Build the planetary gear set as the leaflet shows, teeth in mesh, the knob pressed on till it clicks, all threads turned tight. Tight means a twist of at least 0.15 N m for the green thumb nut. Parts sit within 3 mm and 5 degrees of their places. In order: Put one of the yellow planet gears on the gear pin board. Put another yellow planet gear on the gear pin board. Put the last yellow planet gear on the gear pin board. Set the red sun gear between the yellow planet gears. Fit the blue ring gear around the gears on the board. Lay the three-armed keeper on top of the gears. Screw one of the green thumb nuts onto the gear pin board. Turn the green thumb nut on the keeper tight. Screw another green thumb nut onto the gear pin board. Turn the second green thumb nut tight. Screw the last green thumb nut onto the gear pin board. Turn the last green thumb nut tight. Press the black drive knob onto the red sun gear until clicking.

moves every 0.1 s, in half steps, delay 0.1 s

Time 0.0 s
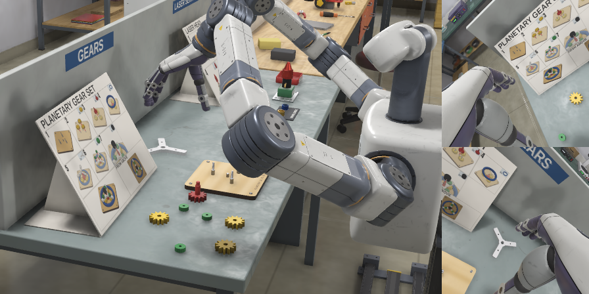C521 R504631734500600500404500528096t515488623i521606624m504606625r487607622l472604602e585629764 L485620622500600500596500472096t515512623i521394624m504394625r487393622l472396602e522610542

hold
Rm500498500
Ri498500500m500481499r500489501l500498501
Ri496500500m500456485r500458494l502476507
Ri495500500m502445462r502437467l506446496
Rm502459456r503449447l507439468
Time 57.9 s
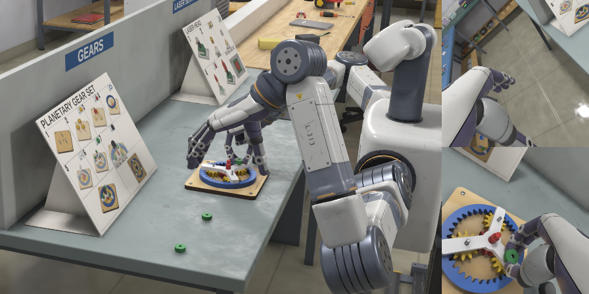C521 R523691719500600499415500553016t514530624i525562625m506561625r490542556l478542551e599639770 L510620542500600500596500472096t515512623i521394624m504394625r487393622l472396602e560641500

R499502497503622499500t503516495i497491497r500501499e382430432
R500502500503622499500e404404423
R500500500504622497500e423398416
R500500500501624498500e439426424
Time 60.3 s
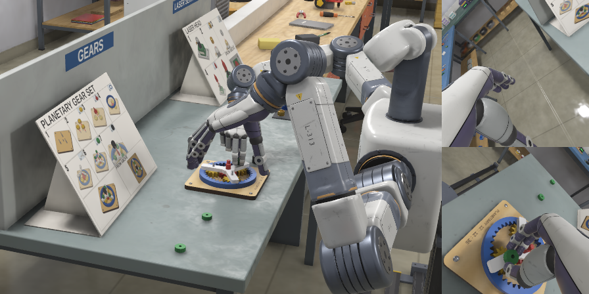C521 R523691719500600500488500401016t515530624i523562625m505561625r490543556l478542551e598628768 L510620542500600500596500472096t515512623i521394624m504394625r487393622l472396602e560641500

R500494500502450501500t500498500i500502500m500502500
R502492501502406501500t500497500i500504500m500504500
R500492500500380500500
R498494499498376499500e401492452
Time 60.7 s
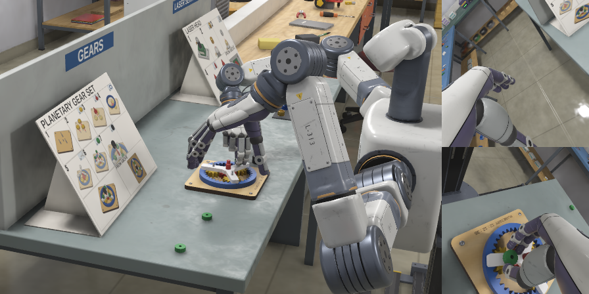C521 R523690719499600500532501405023t515527624i524565626m505565626r490543556l478542551e590628766 L510620542500600500596500472096t515512623i521394624m504394625r487393622l472396602e560641500

R498496499501376498500t500501500m500502500r500499502l500499501
R500498500503376499500t501500500i500501500r500497503l501498505
R500500500503378499500m501501500r500498506l500499504e439492455
R500500500501378498500r500499504l500499503e455474456
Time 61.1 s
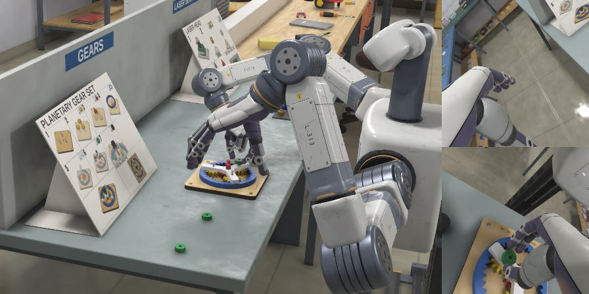C521 R523689719499600500594501465024t515527624i524566626m505567626r490541558l479540553e572627756 L510620542500600500596500472096t515512623i521394624m504394625r487393622l472396602e560641500

R500500500501378498500l500499504e471458459
R501498498502376501500r500500502l501499504e483444461
R500498500502376501500r500500502l501500504
R502498501502376501500r500500502e513468495
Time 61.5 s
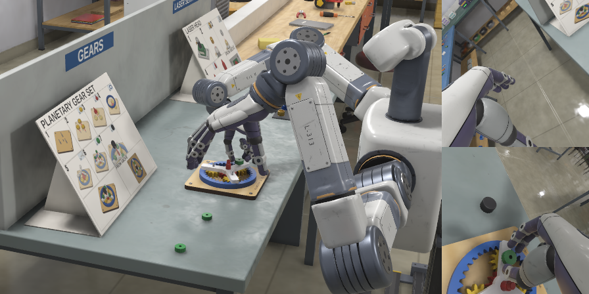C521 R523689719500600499587501550025t515527624i524567626m506567626r490540562l479539558e565619748 L510620542500600500596500472096t515512623i521394624m504394625r487393622l472396602e560641500

R502502501500376500500r500500502
R502500501500378500500r500500502
R500500500500378500500r500500502e554490535
R500500500502378501500
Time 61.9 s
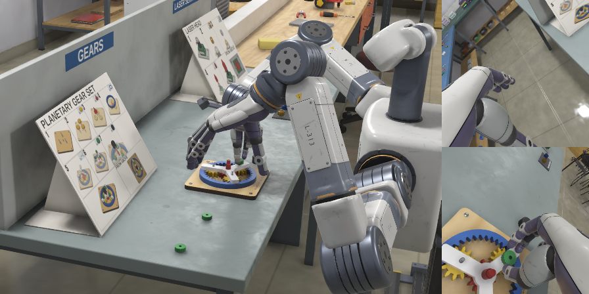C521 R523689719500600499516501599025t515527624i524567626m506567626r490540565l479539560e570615750 L510620542500600500596500472096t515512623i521394624m504394625r487393622l472396602e560641500

R500500500502376501500
R500500500500378500500
R502502501498380499500
R502506501497382501500
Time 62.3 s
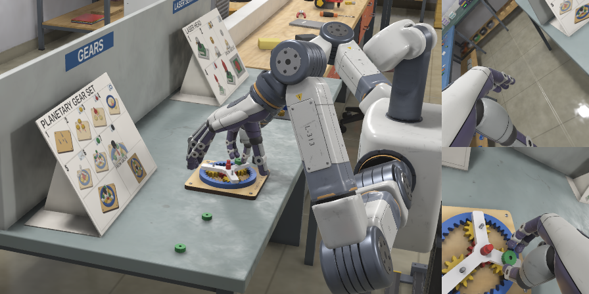C521 R523689719501600500434500575025t515527624i524567626m506567626r490540566l479539560e587617761 L510620541500600500596500472096t515512623i521394624m504394625r487393622l472396602e560641500

R502508501499392502500
R499508502499400502500
R499508502499420502500
R499504502496456503500
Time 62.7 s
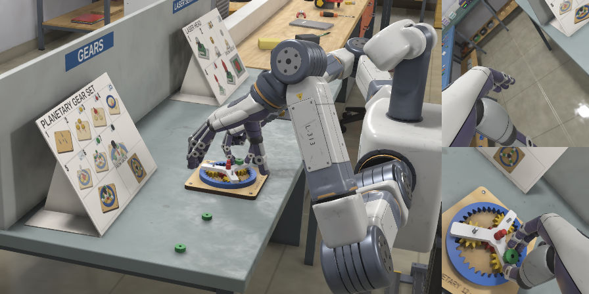C521 R523691719501600501400500509025t515527624i524567626m506567626r490540566l479539560e608629770 L510620542500600500596500472096t515512623i521394624m504394625r487393622l472396602e560641500

R499502502
hold
hold
R498500499500504500500t500504500i500494499m500494499
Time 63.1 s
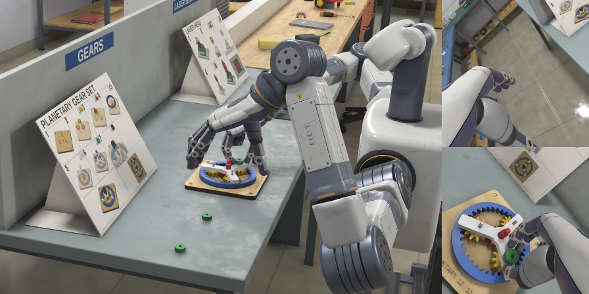C521 R523691719499600500400499497025t515527624i524567626m506567626r490540566l479539560e613633771 L510620542500600500596500472096t515512623i521394624m504394625r487393622l472396602e560641500

R498500499500514500500
R500502500501544498500t500504500i500494500m500495500e467496495
R500502500501578498500t500501500i499500500m499500500
R501502498500602500500t501508498i499497499m500497499r500500499l500500499
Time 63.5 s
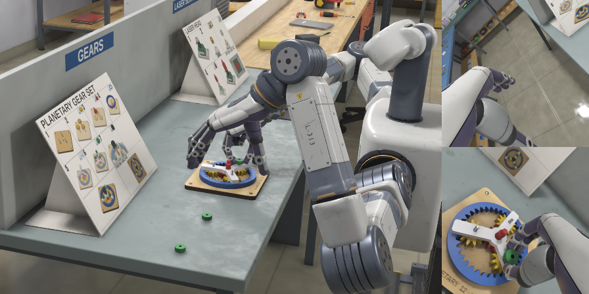C521 R523691719500600500402500518019t515529625i524563626m506563626r490540566l479539560e610632771 L510620542500600500596500472096t515512623i521394624m504394625r487393622l472396602e560641500

R498500499500612500500t502514496i499494498m500494497r500500497l500500497
R498500499500616500500t502517495i499492497m500492496l501500497
R498500499501622498500i499492497r500500497e378462439
R498500499501624498500t503517495i499491497m499491497r500500497l501501498e390464434
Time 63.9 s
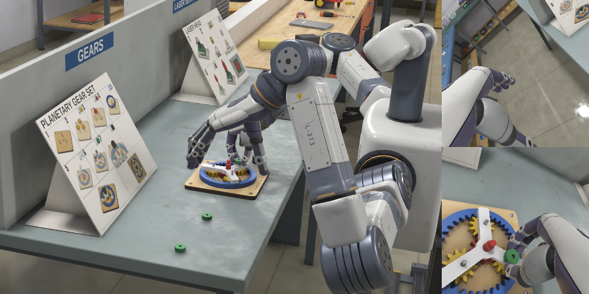C521 R523691719499600499444501583017t514530624i524562625m506562625r490540563l479539557e590626765 L510620542500600500596500472096t515512623i521394624m504394625r487393622l472396602e560641500

R500500500501624498500l500500498e408458429
R500500500501626498500i498492498m500492497r500500497l500500498e427464436
R500500500501626498500l500500498e443466439
R500500500501624498500r500501497l500501498
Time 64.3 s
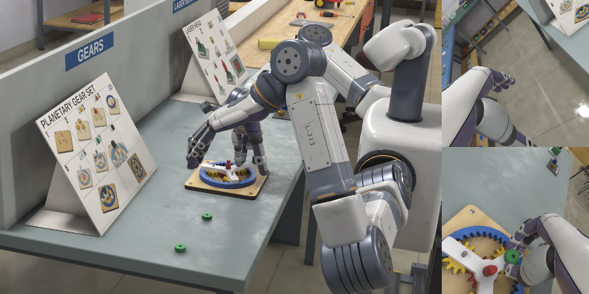C521 R523691719499600500528500596016t515530624i524562625m506562625r490540560l479540555e571618752 L510620541500600500596500472096t515512623i521394624m504394625r487393622l472396602e560641500

R500500500501626498500e471504477
R499500502498626499500l500501498
R499500502498624499500r499501498
R500500500498622499500
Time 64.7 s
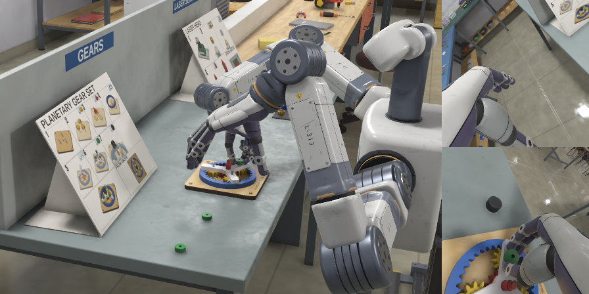C521 R523691719500600500593500538017t515530624i523562625m506562625r490541557l478541552e565618746 L510620542500600500596500472096t515512623i521394624m504394625r487393622l472396602e560641500

R500500500500622500500
R499500502499624502500
R499500502499624502500
R500500500499624502500
